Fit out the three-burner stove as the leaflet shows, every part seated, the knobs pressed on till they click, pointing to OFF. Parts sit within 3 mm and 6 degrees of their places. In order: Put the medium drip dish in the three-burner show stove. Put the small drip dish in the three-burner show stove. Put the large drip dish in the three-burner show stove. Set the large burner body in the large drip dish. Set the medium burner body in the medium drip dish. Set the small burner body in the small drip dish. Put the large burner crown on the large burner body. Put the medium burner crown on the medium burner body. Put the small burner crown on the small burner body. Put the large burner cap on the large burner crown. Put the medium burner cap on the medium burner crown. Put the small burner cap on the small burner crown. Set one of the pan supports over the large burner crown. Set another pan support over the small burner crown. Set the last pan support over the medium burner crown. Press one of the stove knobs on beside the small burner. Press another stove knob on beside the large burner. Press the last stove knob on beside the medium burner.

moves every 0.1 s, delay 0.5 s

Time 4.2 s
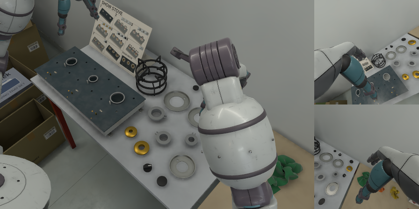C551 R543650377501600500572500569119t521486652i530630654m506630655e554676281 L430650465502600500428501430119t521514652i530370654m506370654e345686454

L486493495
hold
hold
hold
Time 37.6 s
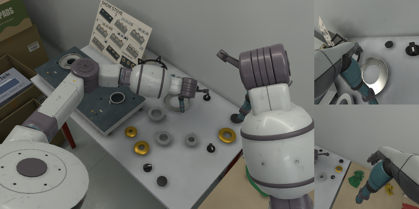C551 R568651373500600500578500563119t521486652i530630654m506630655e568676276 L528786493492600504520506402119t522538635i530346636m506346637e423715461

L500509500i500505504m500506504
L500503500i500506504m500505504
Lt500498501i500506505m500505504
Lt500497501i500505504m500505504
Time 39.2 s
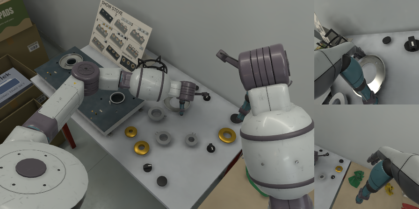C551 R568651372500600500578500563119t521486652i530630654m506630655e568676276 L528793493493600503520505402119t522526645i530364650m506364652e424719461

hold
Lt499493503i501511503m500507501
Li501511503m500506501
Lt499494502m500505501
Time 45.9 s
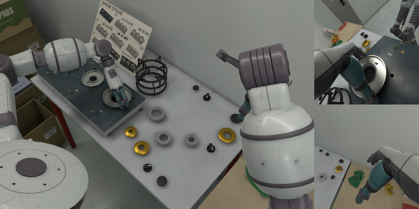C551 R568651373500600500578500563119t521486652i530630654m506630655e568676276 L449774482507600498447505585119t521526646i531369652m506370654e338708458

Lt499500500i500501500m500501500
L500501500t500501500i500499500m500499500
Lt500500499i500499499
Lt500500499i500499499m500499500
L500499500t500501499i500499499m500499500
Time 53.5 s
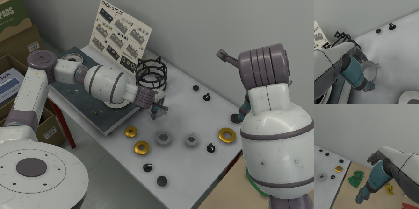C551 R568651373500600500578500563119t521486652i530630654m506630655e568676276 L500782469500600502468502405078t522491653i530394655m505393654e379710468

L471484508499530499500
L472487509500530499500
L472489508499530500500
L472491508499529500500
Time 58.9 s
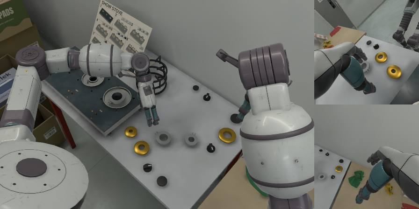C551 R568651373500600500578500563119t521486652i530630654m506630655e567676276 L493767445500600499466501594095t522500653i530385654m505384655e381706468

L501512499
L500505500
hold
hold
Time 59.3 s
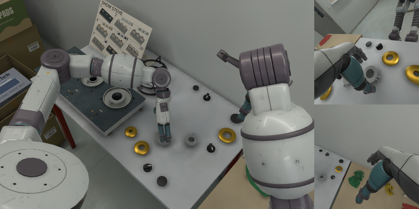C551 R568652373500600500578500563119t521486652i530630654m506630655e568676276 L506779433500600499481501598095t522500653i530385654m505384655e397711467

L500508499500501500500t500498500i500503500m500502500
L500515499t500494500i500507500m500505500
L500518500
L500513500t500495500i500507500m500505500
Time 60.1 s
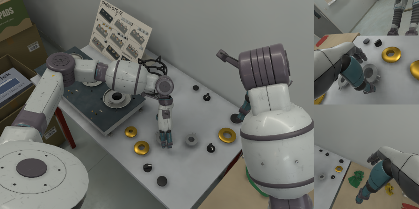C551 R568651373500600500578500563119t521486652i530630654m506630655e568676276 L507786432500600499483501599087t522496653i530390654m505387655e399714467

Lt500495500i500505500m500505500
Lt499500500i500499500m500505500
Lt500501500i500499500m500505500
Lt500499500i500501500m500501500
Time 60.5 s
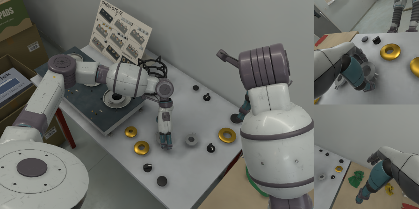C551 R568651373500600500578500563119t521486652i530630654m506630655e567676276 L507789432501600499483501599075t522490653i530397654m506393655e399715467

Lt500492500i500505500m500501499
Lt501484499i500509499m500503499
Lt501480499i500512499m500506499
hold
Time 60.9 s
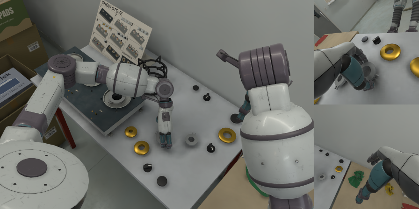C551 R568651373500600500578500563119t521486652i530630654m506630655e568676276 L507789432501600499483501599070t521489653i530399654m506400655e399715467

L500498500t501481498i499513499m501507499
L500495500
L500491500
L500488500e500493500
L500484500e499491500
L500483500e497490501
L499490499
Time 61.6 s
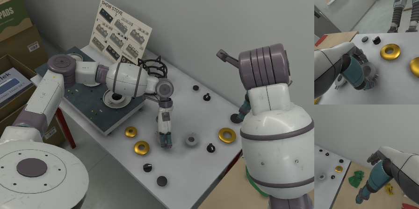C551 R568651373500600500578500563119t521486652i530630654m506630655e567676276 L507788432501600499483501599066t522486653i530401654m506400654e399715467

L500496500500500500500
hold
L500500500
hold
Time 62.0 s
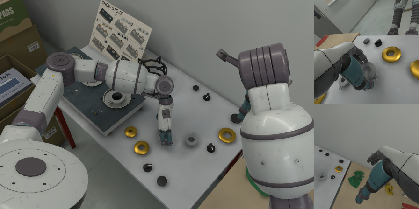C551 R568651373500600500578500563119t521486652i530630654m506630655e568676276 L507783432501600499483501599066t522486653i530401655m506400654e398712467

hold
L499492501
L496483504500499500500
L486473513500495500500
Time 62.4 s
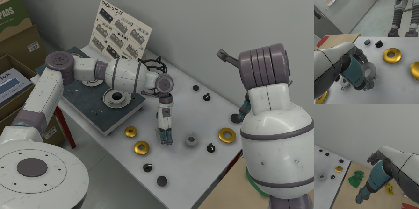C551 R568651373500600500578500563119t521486652i530630654m506630655e568676276 L507782432501600499483501599066t522486653i530401655m506400654e398711467

L473469524500491500500e461486502
L463469534500487500500e448485501
L457474540500485500500e444488499
L453481541500485500500e441494496
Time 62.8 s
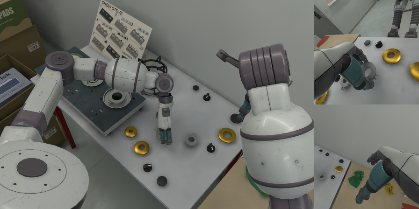C551 R568651373500600500578500563119t521486652i530630654m506630655e567676276 L507779433501600499483501598066t522486653i530401655m506400654e397710467

L454482543500485500500e443495493
L454484543500484500500e445496490
L453488543499483501500e450497489
L453489543500484501500e452498487
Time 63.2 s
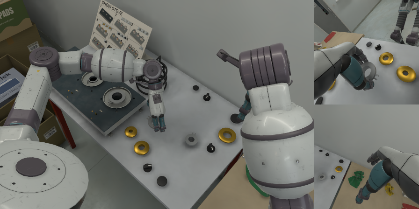C551 R568651373500600500578500563119t521486652i530630654m506630655e568676276 L493767445501600499466501594066t522486653i530401655m506400654e378705468

L453491543500484501500e455499486
L453490544500484500500
L452493544500484500500
L452493544501484501500
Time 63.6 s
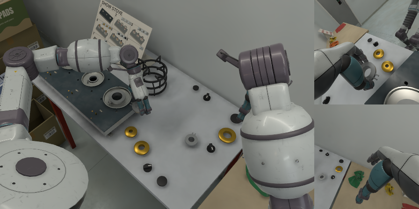C551 R568651373500600500578500563119t521486652i530630654m506630655e568676276 L474760463502600499446502584066t522486653i530401655m506400654e355703464

L453495543501484501500
L453495544500483500500
L452496544500483500500
L452497544501484501500
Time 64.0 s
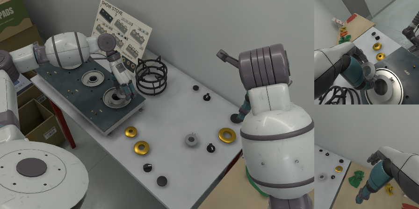C551 R568651373500600500578500563119t521486652i530630654m506630655e568676276 L454757481502600499428502569066t522486653i530401655m506400654e336704458

L453498543501484501500
L453499543500484500500
L452500544500483500500
L452501544501483501500
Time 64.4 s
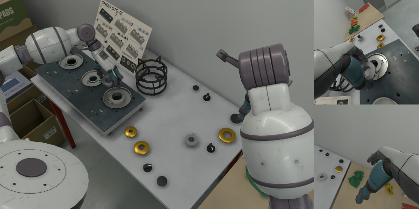C551 R568651373500600500578500563119t521486652i530630654m506630655e568676276 L434755499502600499414502550066t522486653i530401655m506400654e324705451

L453503544501484501500
L453506543501484501500
L453508543501484501500
L455511542501484501500
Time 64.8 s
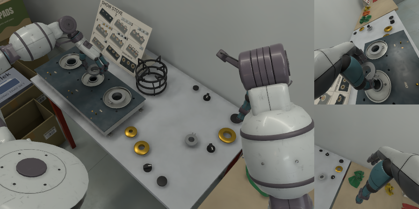C551 R568651373500600500578500563119t521486652i530630654m506630655e568676276 L415755517502600499404502529066t522486653i530401655m506400654e317705446

L459514539501486500500
L468516530501489501500
L478517521501492501500
L488517512501495501500
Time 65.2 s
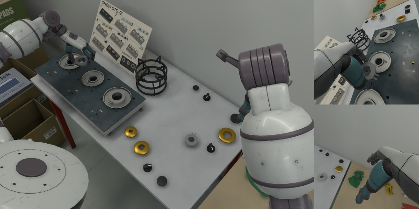C551 R568651373500600500578500563119t521486652i530630654m506630655e568676276 L395757535502600499400502506066t522486653i530401655m506400654e314705445

L494516507
L498510503501499501500
hold
hold
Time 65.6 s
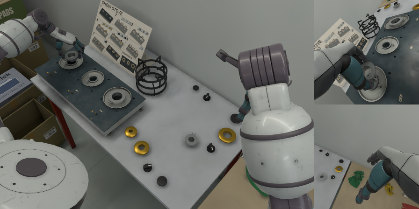C551 R568651373500600500578500563119t521486652i530630654m506630655e568676276 L381763548502600500401502489066t522486653i530401655m506400654e316705446

hold
hold
hold
L501499499
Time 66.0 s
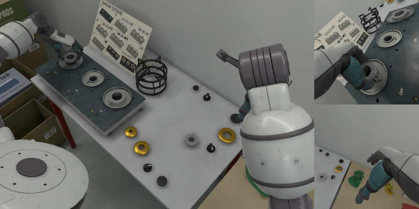C551 R568651373500600500578500563119t521486652i530630654m506630655e568676276 L379768550501600500401501487066t522486653i530401655m506400654e316706446

hold
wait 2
L499502500500500499500
L498503500499501498500
L497505500
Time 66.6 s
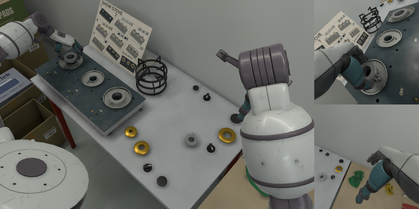C551 R568651373500600500578500563119t521486652i530630654m506630655e568676276 L379767550501600501401501487066t522486653i530401655m506400654e316706446

L499505500
L500507500
L500507500
L500508500
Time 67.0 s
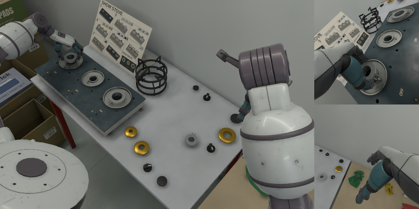C551 R568651373500600500578500563119t521486652i530630654m506630655e568676276 L379768550502600500401502487066t522486653i530401655m506400654e316706446

L500508500
hold
hold
hold
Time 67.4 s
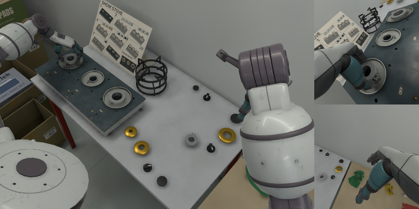C551 R568651373500600500578500563119t521486652i530630654m506630655e568676276 L379771550503600500401503488066t522486653i530401655m506400654e316706446

hold
hold
L500501500t501491500i500506500m500503500
Lt499500500i500501500m500501500
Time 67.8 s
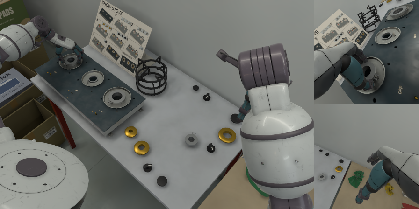C551 R568651373500600500578500563119t521486652i530630654m506630655e568676276 L379773550503600500401502488066t522486653i530401655m506400654e317707446

Lt500501500i500499500m500499500
L500499500
L500493500t501500500i500499500m500499500
L501485499t500501500i500499500m500499500
L507476494500501500500t500505500i500495500m500495500
L516472488500503500500t500507500i500491500m500492500
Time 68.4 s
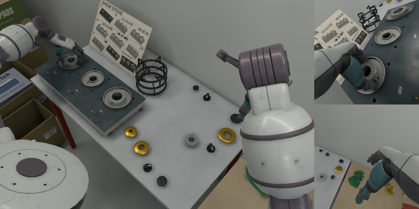C551 R568651373500600500578500563119t521486652i530630654m506630655e568676276 L379773550502600500401502488069t521488653i530400655m506399655e317707446

L531474477500506500500t500504500i500493500
L543478468500508500500
L551484462500509500500
L553488460500509500500
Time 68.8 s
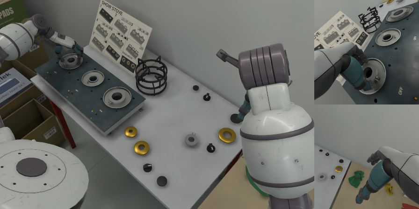C551 R568651373500600500578500563119t521486652i530630654m506630655e568676276 L379768549503600500401503488073t522490653i530397655m506397655e316706446

L554491460499510500500
L554493460499510499500
L555495460499510499500
L554496460499509500500
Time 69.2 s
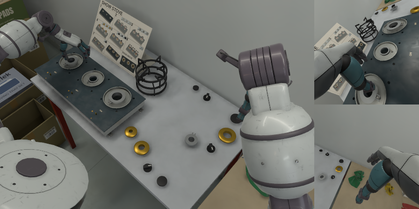C551 R568651373500600500578500563119t521486652i530630654m506630655e568676276 L395758537502600500400502498083t522494653i530391655m506390655e314705444

L554497459500510500500
L554498459500510499500
Re499500500 L554499459499510499500e522501513
L554499461499509499500
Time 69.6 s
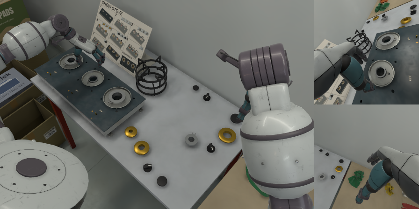C551 R568651373500600500578500563119t521486652i530630654m506630655e568676276 L418755521502600500401502512083t522494653i530391655m506390655e316705446

L557499459500510499500
L558501457500510500500
L554502460500510500500
L554503460500510499500e537502516
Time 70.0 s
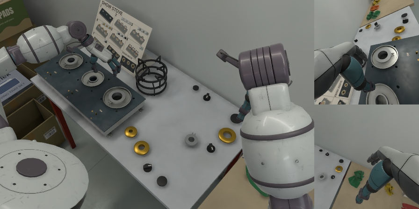C551 R568651373500600500578500563119t521486652i530630654m506630655e567676276 L439754504501600500403501525083t522494653i530391655m506390655e323706451

L553504460500510499500e539502515
L553504460500509499500e543501515
L554505460500509500500e546502514
L554506460500509499500
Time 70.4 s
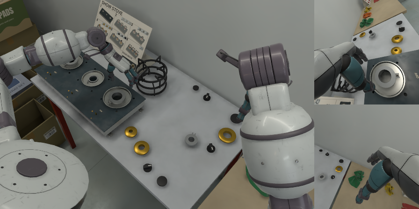C551 R568651373500600500578500563119t521486652i530630654m506630655e567676276 L462754487501600500408501538083t522494653i530391655m506390655e337707458

L554507460500510499500
L553510460500510499500e552507508
L553511461500509499500e555505506
L553512461500509499500e555506503
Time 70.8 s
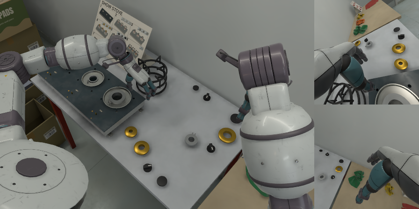C551 R568652373500600500578500563119t521486652i530630654m506630655e568676276 L484756471501600500414501550083t522494653i530391655m506390655e354708464

L552516461500509500500e557509500
L552517461500509499500e559510497
L550523462500509499500e556510495
L546527465500508499500
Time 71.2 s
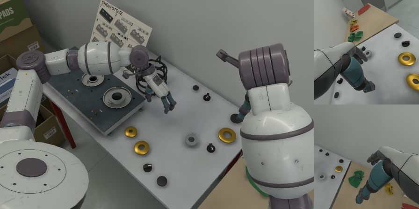C551 R568651373500600500578500563119t521486652i530630654m506630655e567676276 L507759455502600500421502562083t522494653i530391655m506390655e376710467

L537529473500507499500
L526529481500505499500
L514525490
L506521495e508508497
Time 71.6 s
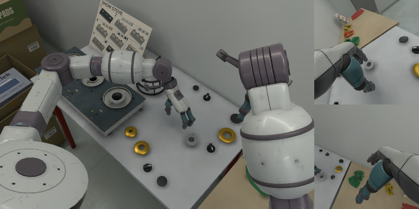C551 R568651373500600500578500563119t521486652i530630654m506630655e568676276 L528767439502600499430502572083t522494653i530391655m506390655e400714466

L502511499
L500504499
hold
hold
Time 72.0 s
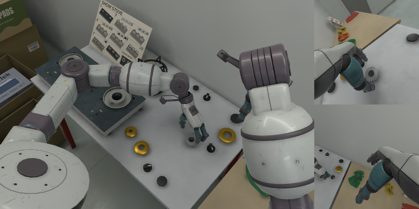C551 R568651373500600500578500563119t521486652i530630654m506630655e567676276 L540779430501600499436502577083t522494653i530391655m506390655e415721463

L500500500500501500500
hold
L500505501t500496500i500503500m500504500
L500513501t500494500i500505500m500505500
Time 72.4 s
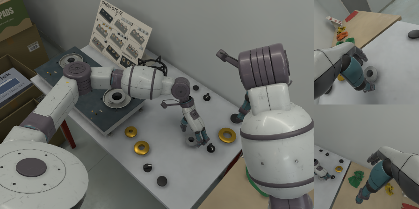C551 R568651373500600500578500563119t521486652i530630654m506630655e567676276 L541782429502600499436502576083t522494653i530391655m506390655e415721463

L500519501500500501500m500505500
L500518500t500495500i500505500m500505500
L500512500t500496500i500505500m500505500
Lt500496500i500505500m500505500
Lt500496500i500505500m500505500
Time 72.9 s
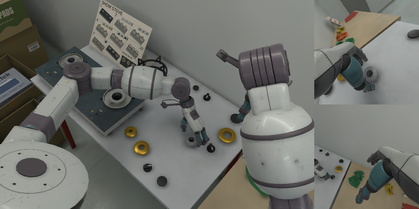C551 R568651373500600500578500563119t521486652i530630654m506630655e568676276 L541783429502600499436502577080t522492653i530392655m506392655e415723463

Lt499496500i500505500m500506500
Lt499496500i500505500m500506500
Lt500496500i500505500m500506500
Lt500501500i500501500m500501500
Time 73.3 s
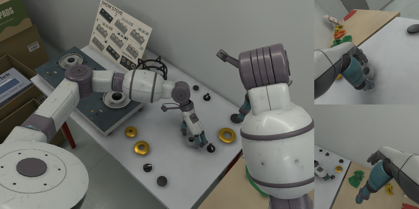C551 R568651373500600500578500563119t521486652i530630654m506630655e568676276 L541789430501600499436501577067t522486653i530399655m506399655e416725462

Lt501494499i500504499m500502499
Lt501486499i500507499m500503499
Lt501481497i499510498m500506498
Lt501482498
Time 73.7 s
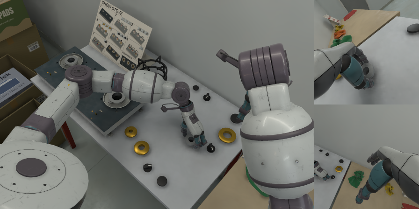C551 R568651373500600500578500563119t521486652i530630654m506630655e567676276 L541789430501600499436501577058t521483653i530404655m506405655e416725462

Lt501481497i499512498m500508498
L500499500
L500497500
L500493500
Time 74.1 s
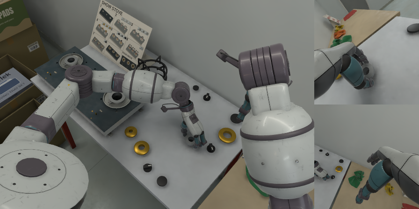C551 R568651373500600500578500563119t521486652i530630654m506630655e567676276 L541789430501600499436501577055t522481653i530405654m506406655e415725462

L500490500e501493501
L500486500e499489502
L500483500
L500485500
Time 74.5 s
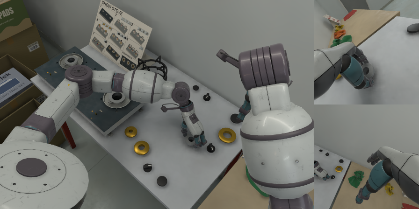C551 R568651373500600500578500563119t521486652i530630654m506630655e568676276 L541789430501600499436501577054t522480653i530406654m505406654e415725462

Lt500482497
hold
hold
hold
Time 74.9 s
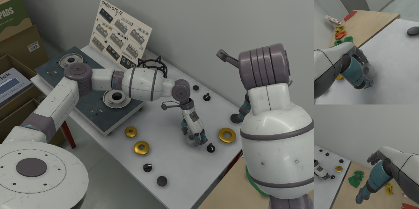C551 R568651373500600500578500563119t521486652i530630654m506630655e568676276 L541783430502600499436501577054t522480653i530406654m505406654e415722463

L499491500
L495482503500497500500
L483472512501489500500
L469468522500481500500e451477512
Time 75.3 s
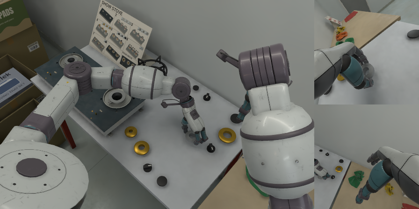C551 R568651373500600500578500563119t521486652i530630654m506630655e567676276 L541782430501600499436501577054t521480653i530406654m505406654e415721463

L457469530500474500500
L452474533500470500500
L451480534500469500500
L451484534499469499500e431485499
L451487534499469500500e435486495
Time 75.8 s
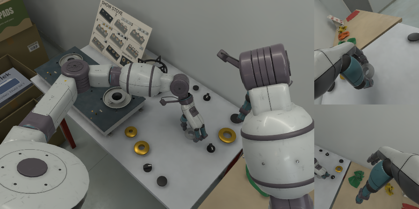C551 R569651373500600500578500563119t521486652i530630654m506630655e568676276 L536774433501600500429501570054t521480653i530406654m505406654e405715466

L451488535500470500500e440489492
L452489535500470500500t499482498e446493490
L451492534500469501500e448496488
L451491534500469501500e451497486
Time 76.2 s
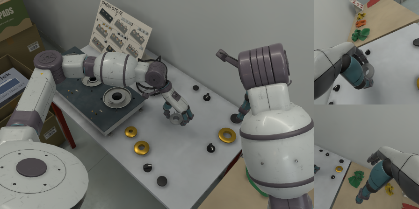C551 R568651373500600500578500563119t521486652i530630654m506630655e567676276 L517764446501600500406501535054t521480653i530406654m505406654e377708468

L451491535501469501500e454498485
L451495534501469501500e459500485
L452496534500469501500e463501485
L452496535500469501500e468498486
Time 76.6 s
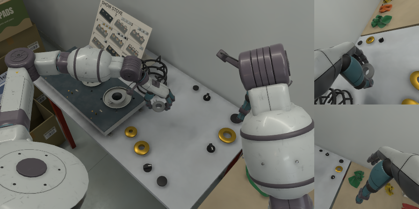C551 R568652373500600500578500563119t521486652i530630654m506630655e568676276 L497760460502600500400502492054t521481653i530406654m505406654e353705464

L451498535500469501500
L451498535501468501500
L451499535501468501500t502481497
L452500535500469501500
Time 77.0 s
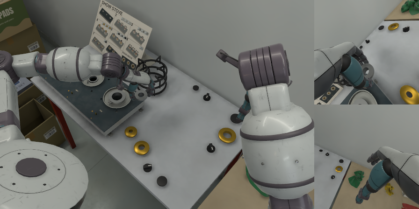C551 R568651373500600500578500563119t521486652i530630654m506630655e567676276 L476757475502600501414502449054t520481653i530406654m505406654e335705457

L452503535500469501500
L452504535500469502500
L451506535500469502500
L453509534500470502500
